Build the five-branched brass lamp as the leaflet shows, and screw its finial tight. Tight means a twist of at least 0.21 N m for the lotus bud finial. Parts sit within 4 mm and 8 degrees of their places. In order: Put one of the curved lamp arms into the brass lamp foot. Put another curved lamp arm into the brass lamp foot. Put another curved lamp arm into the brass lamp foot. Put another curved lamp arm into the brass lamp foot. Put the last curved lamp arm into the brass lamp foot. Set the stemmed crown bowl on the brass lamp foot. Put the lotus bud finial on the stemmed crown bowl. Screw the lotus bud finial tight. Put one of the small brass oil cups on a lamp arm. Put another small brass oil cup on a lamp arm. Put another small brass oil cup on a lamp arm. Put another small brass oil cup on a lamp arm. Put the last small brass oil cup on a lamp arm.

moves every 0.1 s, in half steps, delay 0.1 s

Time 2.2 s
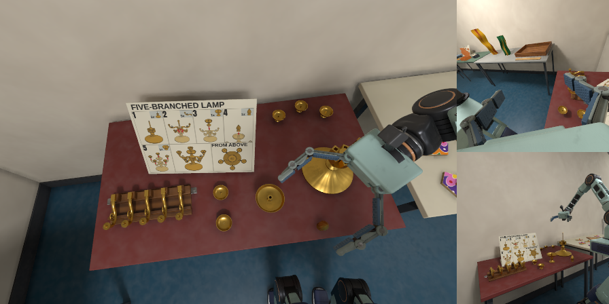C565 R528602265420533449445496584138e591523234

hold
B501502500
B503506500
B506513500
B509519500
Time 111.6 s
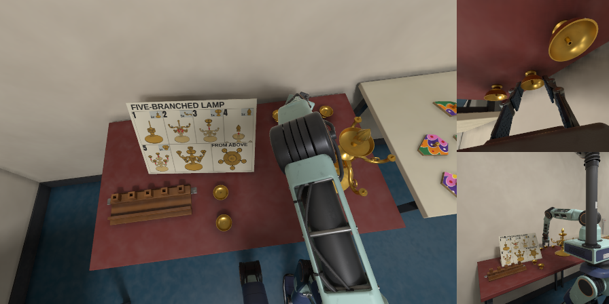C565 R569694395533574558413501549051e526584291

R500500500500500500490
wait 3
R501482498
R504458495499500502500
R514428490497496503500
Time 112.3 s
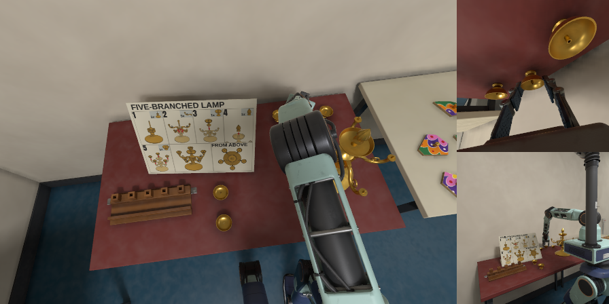C565 R569692395533574558413501549051e526583291

R529410482492494504500
R539396475490490505500
R545392470489488507500
R546398466489488507500e629406448
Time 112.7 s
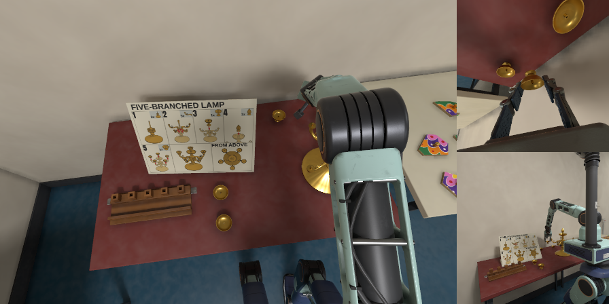C565 R576672390528578556410501544051e538564287

R547404464487486507500e625422440
R547406462490484505500
R547410458490482505500
R548416452492482506500
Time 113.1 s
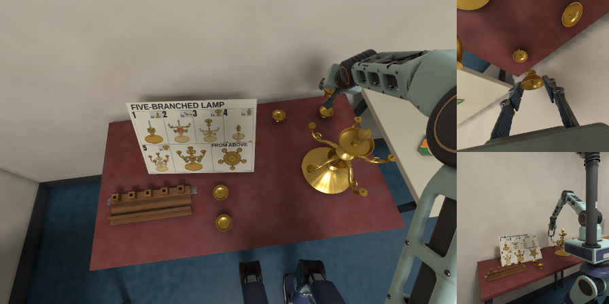C565 R586652382520583552406500534051e562546275

R548424448494480505500
R542438446497476503500
R537450447499474502500
R533468447502472501500
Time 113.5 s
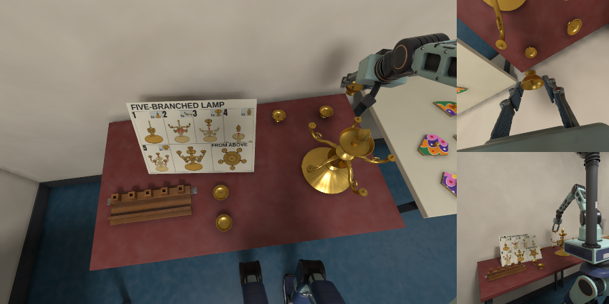C565 R596637371510585552402500519051e578537259

R526484449506470502500
R521498454508470502500
R518510455510468503500
R512524460511466504500
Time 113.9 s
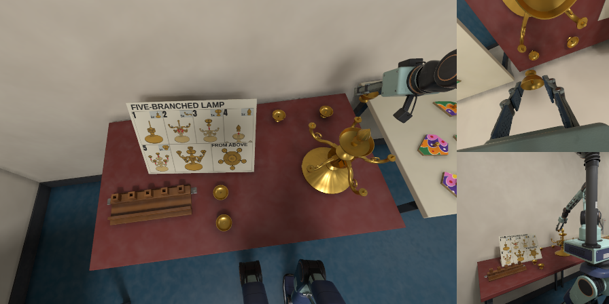C565 R601634360498583556400499497051e592535245

R509534463513466504500
R506534473511472504500
R503532484508482502500
R498524493
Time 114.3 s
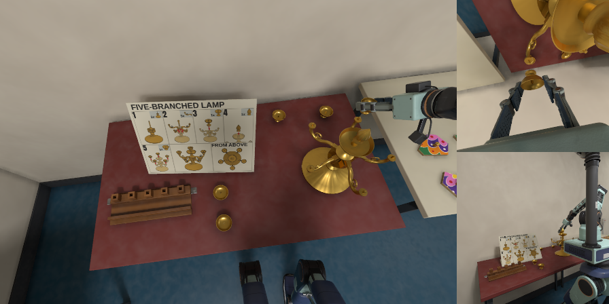C565 R603640353483577561403498475051e610545233

R499514497500498500500
R501506498
R500502500
hold
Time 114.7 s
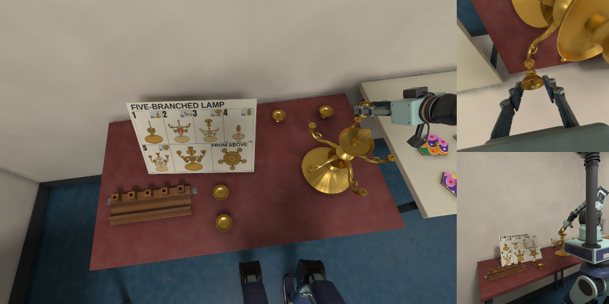C565 R603643353482577561404498473051e613548232

hold
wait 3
R501504498
R499508497502500501500
R499512497
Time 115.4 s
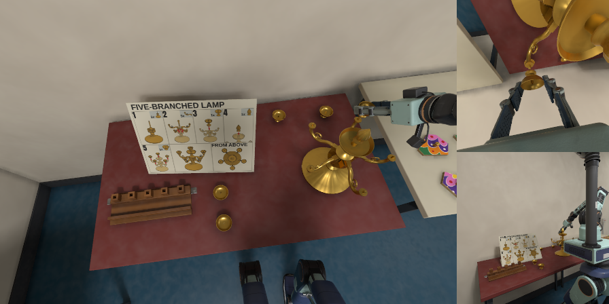C565 R603644353482577561404498473051e613548232

R500512500
R500512500
R500512500
R499512497
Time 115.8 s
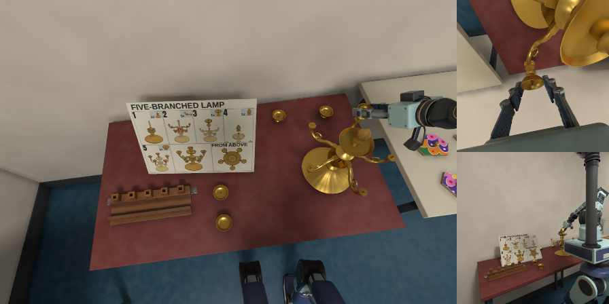C565 R603646352482577561404498473051e614550233

R501510498
R500506500
hold
hold
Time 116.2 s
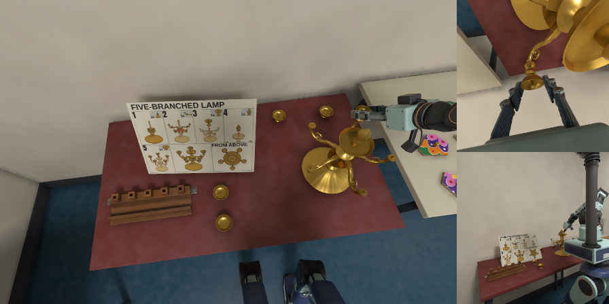C565 R603649352482577561404498473051e615551233

hold
R500502500
R501506498
R501508498
R500506500500500500525
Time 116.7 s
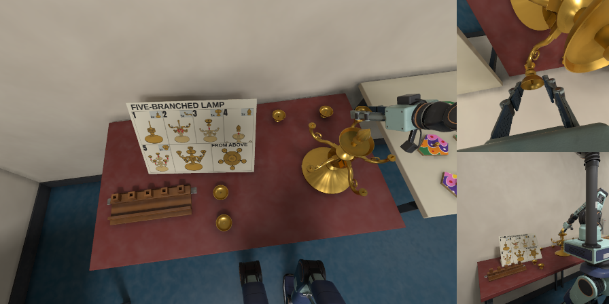C565 R603649352482577561404498473051e615551233

hold
hold
hold
hold
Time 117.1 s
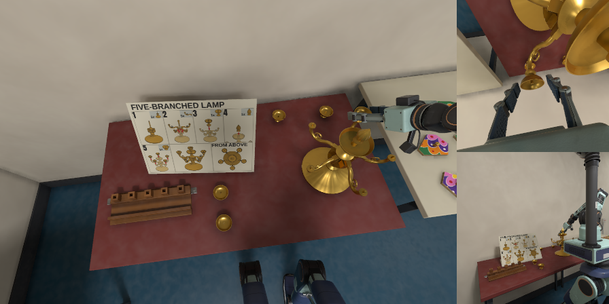C565 R603650352482577561404498473076e615551234

hold
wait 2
R502484494
R502464488
R495438488500506500500
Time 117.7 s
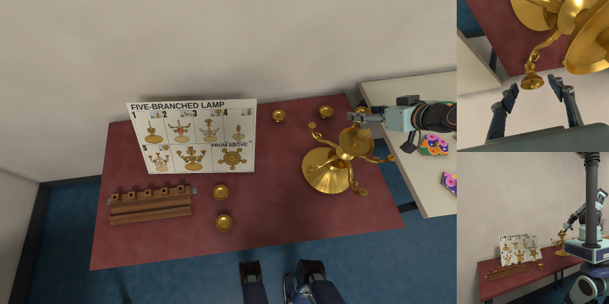C565 R603649352482577561404498473077e615551233

R483428495498514499500
R459440512496522499500
R443462528496526499500
R438482537498524499500
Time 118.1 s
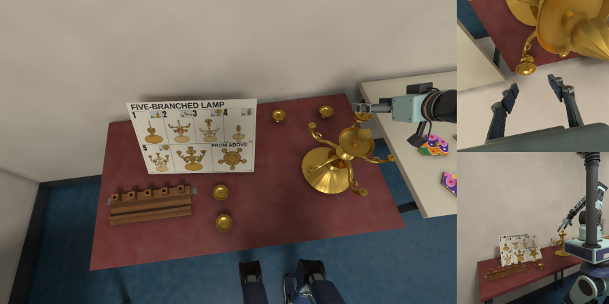C565 R599636351488577562402498483076e604538232

R439496535500520500500
R439508534503514499500
R435516534504508499500
R431528533506504500500
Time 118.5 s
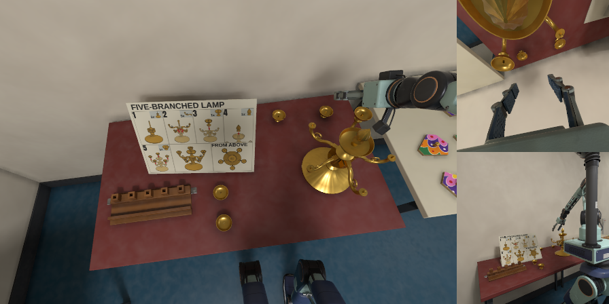C565 R586634359497577563400498498076e585529243

R432536531507502498500
R430544529507500498500
R431550527509500499500
R438558523507502498500
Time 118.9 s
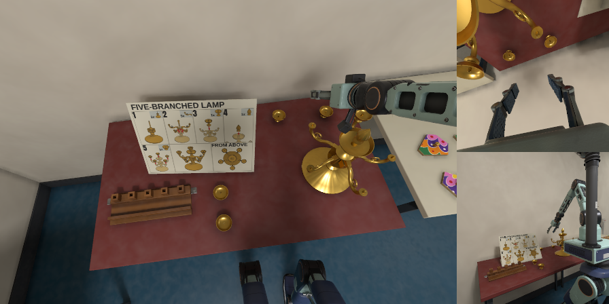C565 R569643366499574568400499499076e567530258

R441562521504504499500
R445564523503508499500
R450568520501512498500
R450572520499516497500
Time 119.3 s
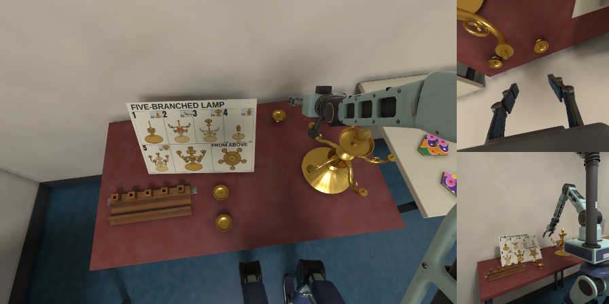C565 R557655371501571570400499502076e555536267

R452580521496520499500
R456586522496522499500
R460586521496522499500
R471570518496516499500
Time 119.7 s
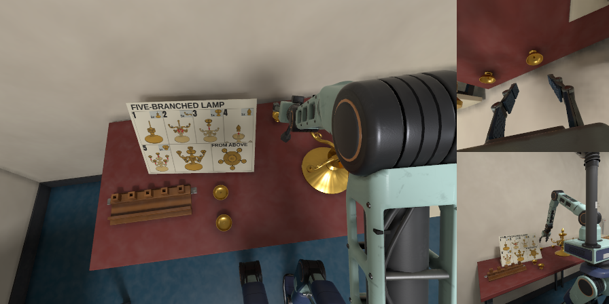C565 R547672375510573568401499516076e533549278

R486550512498510499500
R498530508
R499516504500502500500
R499506502
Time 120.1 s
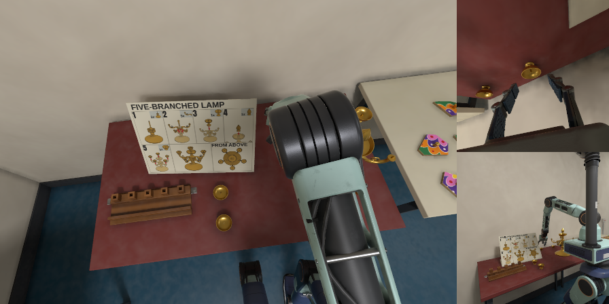C565 R543683378516574565403500524076e521561282

hold
hold
hold
hold
R502516507
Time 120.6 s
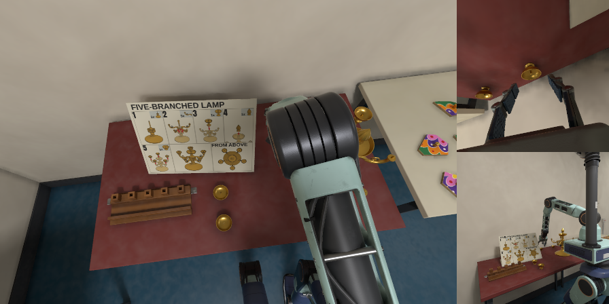C565 R543684379516574565403500524076e521561283

R504532514497500501500
R505546518
R505544516
R503530511
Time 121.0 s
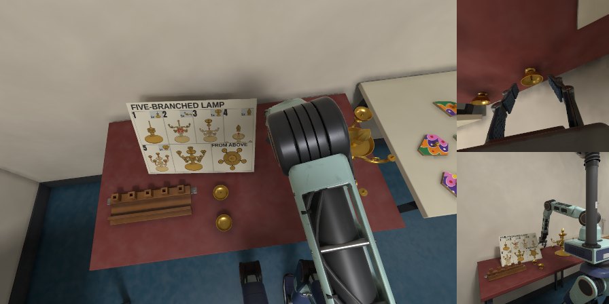C565 R544691382516575564403500524077e522567285

R502514507
R501504503
hold
hold
